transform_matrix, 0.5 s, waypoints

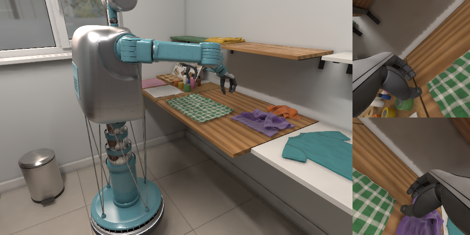R 633 -175 925, 9 0 -100, 100 0 9, 30, tips 15 24 125, 21 69 125, 4 70 125. L 632 205 925, 9 0 -100, -100 0 -9, 30, tips 15 -24 124, 21 -69 126, 4 -70 126. Base. Camera -241 -1116 1328, 44 80 -41, 87 -50 -2
right matrix: -0.002 0.996 0.093 0.633 1.000 0.002 -0.001 -0.175 -0.001 0.093 -0.996 0.925; gripper: 0.030; thumb: 0.015 0.024 0.125; index: 0.021 0.069 0.125; middle: 0.004 0.070 0.125
left matrix: 0.003 -0.996 0.091 0.632 -1.000 -0.003 0.000 0.205 0.000 -0.091 -0.996 0.925; gripper: 0.030; thumb: 0.015 -0.024 0.124; index: 0.021 -0.069 0.126; middle: 0.004 -0.070 0.126
base: 0.000 0.000 0.000

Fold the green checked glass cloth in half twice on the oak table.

right matrix: -0.002 0.996 0.088 0.636 1.000 0.002 -0.001 -0.175 -0.001 0.088 -0.996 0.923; gripper: 0.031
left matrix: 0.003 -0.996 0.086 0.636 -1.000 -0.003 0.000 0.205 0.000 -0.086 -0.996 0.922; gripper: 0.031; thumb: 0.016 -0.024 0.124; index: 0.021 -0.070 0.126
base: 0.071 0.004 -0.001
